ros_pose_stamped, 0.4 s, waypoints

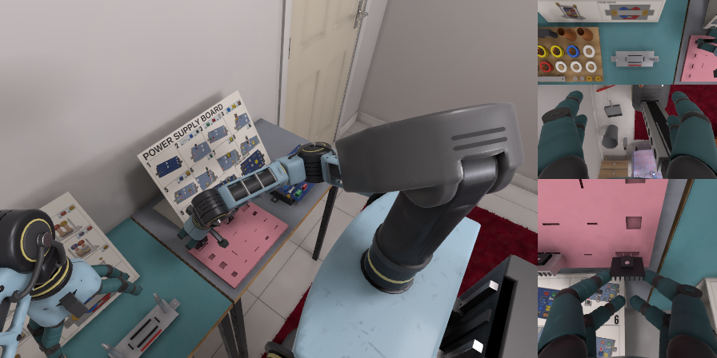R 520 -7 66, 42 1 -91, -1 100 0, 38, tips 19 -27 131, 19 27 131, -19 11 126, -19 -10 127. L 383 282 319, 0 0 -100, 0 -100 0, 112, tips 19 66 131, 19 -66 131, -19 -66 131, -19 66 131. Base. Camera 70 247 814, 41 -55 -73, -79 -61 2
right_pose: {position: {x: 0.5200, y: -0.0072, z: 0.0655}, orientation: {x: -0.004, y: 0.976, z: 0.002, w: 0.217}}
right_gripper: {position: 0.0385}
right_thumb: {thumb_x: 0.0185, thumb_y: -0.0273, thumb_z: 0.1307}
right_index: {index_x: 0.0186, index_y: 0.0274, index_z: 0.1308}
right_middle: {middle_x: -0.0186, middle_y: 0.0107, middle_z: 0.1265}
right_ring: {ring_x: -0.0186, ring_y: -0.0104, ring_z: 0.1269}
left_pose: {position: {x: 0.3835, y: 0.2825, z: 0.3187}, orientation: {x: 1.000, y: 0.000, z: -0.001, w: 0.001}}
left_gripper: {position: 0.1117}
left_thumb: {thumb_x: 0.0186, thumb_y: 0.0661, thumb_z: 0.1310}
left_index: {index_x: 0.0186, index_y: -0.0661, index_z: 0.1310}
left_middle: {middle_x: -0.0186, middle_y: -0.0661, middle_z: 0.1310}
left_ring: {ring_x: -0.0186, ring_y: 0.0661, ring_z: 0.1310}
base: {forward: 0.0000, left: 0.0000, turn_left: 0.000}

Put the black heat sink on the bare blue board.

right_pose: {position: {x: 0.5197, y: -0.0093, z: 0.0839}, orientation: {x: -0.004, y: 0.976, z: 0.002, w: 0.217}}
right_gripper: {position: 0.0241}
right_thumb: {thumb_x: 0.0185, thumb_y: -0.0159, thumb_z: 0.1278}
right_index: {index_x: 0.0186, index_y: 0.0096, index_z: 0.1259}
right_middle: {middle_x: -0.0186, middle_y: 0.0103, middle_z: 0.1263}
right_ring: {ring_x: -0.0186, ring_y: -0.0104, ring_z: 0.1271}
left_pose: {position: {x: 0.3835, y: 0.2826, z: 0.3187}, orientation: {x: 1.000, y: 0.000, z: -0.001, w: 0.001}}
base: {forward: 0.0001, left: -0.0001, turn_left: 0.000}
